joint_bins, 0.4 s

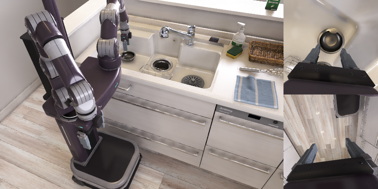R joints 32 -4 -5 133 0 55 -32, 264 -315 1051, 0 0 -100, 0 100 0, 94. L joints 106 47 24 74 0 35 -92, -66 636 784, 0 1 -100, -24 97 1, 66. Torso joints 657. Base. Camera 657 -720 1781, -29 65 -71, 92 38 -4

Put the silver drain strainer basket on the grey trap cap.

128 128 128 128 128 128 128 255 127 135 129 124 128 124 129 180 128 128 128 128
